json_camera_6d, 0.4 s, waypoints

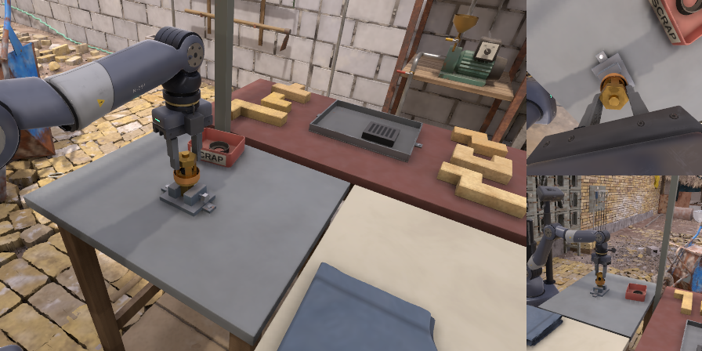R -165 -36 707, -8 82 57, 68 -37 63, 44. Base. Camera 500, 8 -82 -57
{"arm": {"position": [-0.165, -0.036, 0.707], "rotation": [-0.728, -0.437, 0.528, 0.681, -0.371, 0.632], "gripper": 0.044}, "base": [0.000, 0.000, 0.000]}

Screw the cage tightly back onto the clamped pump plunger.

{"arm": {"position": [-0.166, -0.035, 0.707], "rotation": [-0.704, -0.456, 0.545, 0.705, -0.355, 0.614], "gripper": 0.066}, "base": [0.000, 0.000, 0.000]}
